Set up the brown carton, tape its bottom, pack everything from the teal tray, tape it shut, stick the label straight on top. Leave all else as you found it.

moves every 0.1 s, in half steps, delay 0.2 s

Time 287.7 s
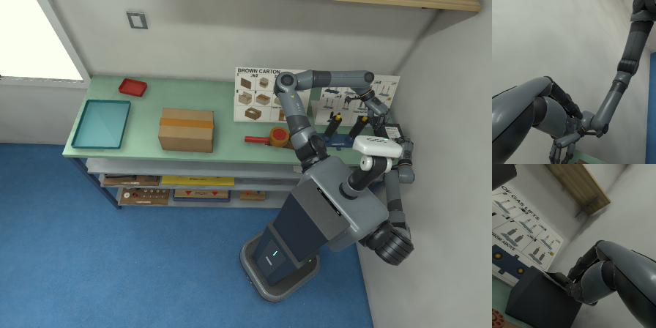C560 R726783455514547587507412546000t517539622i524552624m506551624r487548620e682772322 L666733439531589467438545564000t516459623i524448625m506450624r487449621e553698455

R497412477500498500500i499493497r500501500
R487412465499494501500
R478416451499492501500
R471422438499488499500
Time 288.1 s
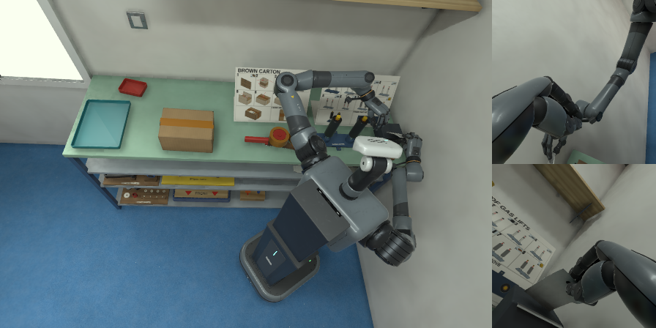C560 R724762448513548587507412547000t517539622i524551624m506551625r487547620e688770313 L666733439531589467438546564000t516459623i524448625m506450624r487449621e553698455

R464432431497486500500
R459446424496484501500
R458458420496482499500
R455466417496482499500
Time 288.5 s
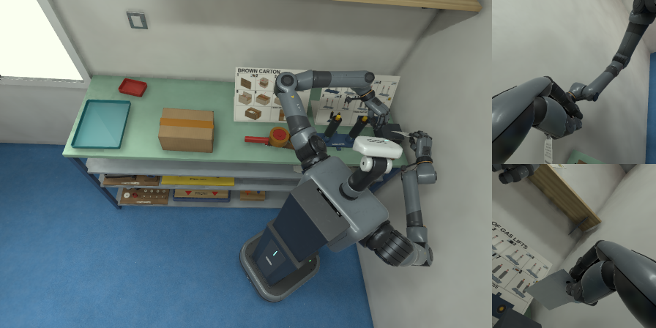C560 R718749435506549587503413549000t517539622i524551624m506551625r487548620e697763295 L666733439531589467438545564000t516459623i524448625m506450624r487449621e553698455

R454472413496482501500
R454472413496480501500
R457472416494480500500
R464478428496484501500t502510497r500501500
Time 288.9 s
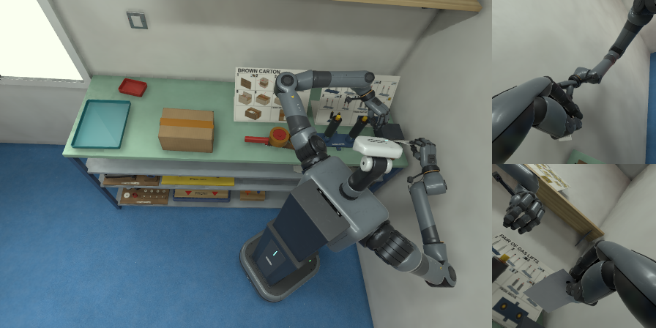C560 R707741417495552585496415552000t517539622i524551624m506551625r487548620e701749275 L666733439531589467438545564000t516459623i524448625m506450624r487449621e553698455

R471484447497488500500
R484490470
hold
hold
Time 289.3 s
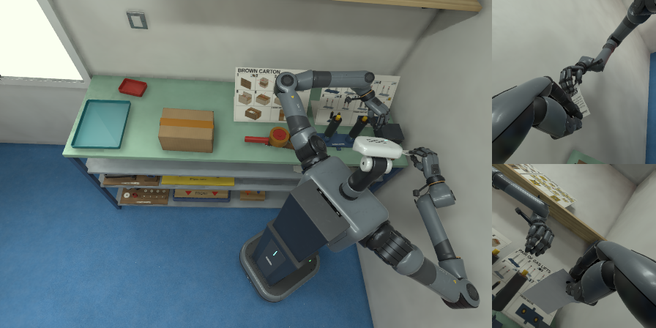C560 R700736402487554583491416554000t517539623i524551624m506551625r487549620e699737263 L666733439531589467438545564000t516459623i524448625m506450624r487449621e553698455

hold
hold
hold
B499500499
